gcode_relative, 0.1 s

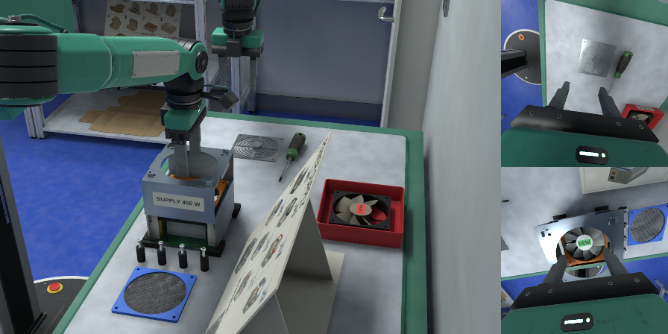R 504 -131 169, 1 0 -100, 0 -100 0, 72. L 525 189 199, 0 0 -100, 100 0 0, 58. Base. Camera 860 -1146 795, -19 84 -52, 98 22 0

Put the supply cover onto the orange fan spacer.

T1 G91 G1 X-0.2 Y0.1 Z-2.1 A0.0 B0.0 C0.0 S76.1
